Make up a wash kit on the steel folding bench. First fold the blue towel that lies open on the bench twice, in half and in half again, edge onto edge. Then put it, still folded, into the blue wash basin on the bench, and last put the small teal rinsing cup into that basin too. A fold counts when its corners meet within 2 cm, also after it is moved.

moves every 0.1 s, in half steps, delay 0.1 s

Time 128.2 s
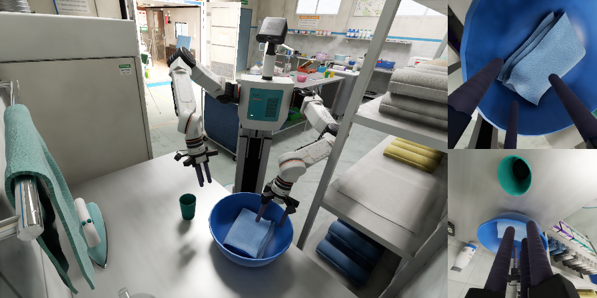C531 R488641418524595480450529582026e453541520 L553666398479597487414476455092e635607477

R454514496508522512540 L505492487492516494504
R451514493509524515531 L505492487492516494500
R453520493509522515530 L505492489492516494500e481502499
R461534495508518512500 L504494491493514495500e481502499
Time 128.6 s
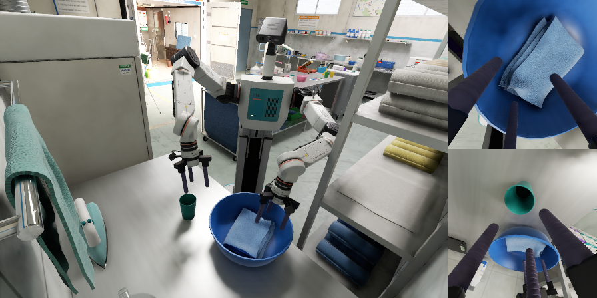C531 R478645416512598483462520590093e459540516 L553665395482597485409477466096e633606476

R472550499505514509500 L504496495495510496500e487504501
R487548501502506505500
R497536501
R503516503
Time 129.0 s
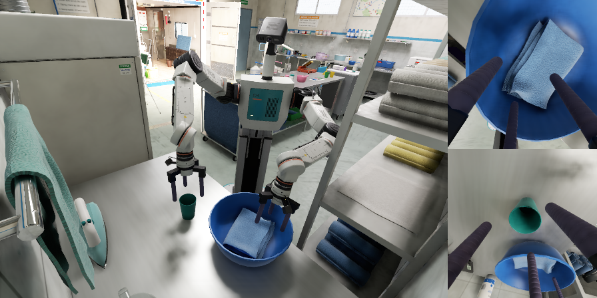C531 R472654415505599487470514594108e462543511 L554665393483597483406479474096e632607476

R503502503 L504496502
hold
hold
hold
